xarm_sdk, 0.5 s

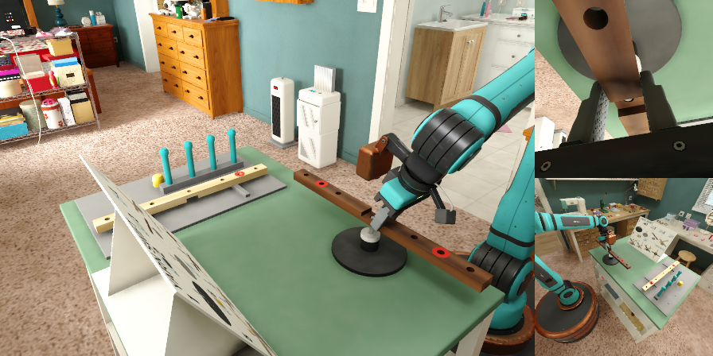R 484 -169 99, -8 -41 -91, 98 -20 0, 32. Camera 1105 103 555, -63 -60 -48, -68 73 -3
arm.set_servo_cartesian([483.7, -168.8, 98.8, 179.7, 24.7, 78.1])
arm.set_gripper_position(245)

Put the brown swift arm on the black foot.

arm.set_servo_cartesian([483.6, -168.8, 84.7, 179.7, 24.8, 78.1])
arm.set_gripper_position(0)
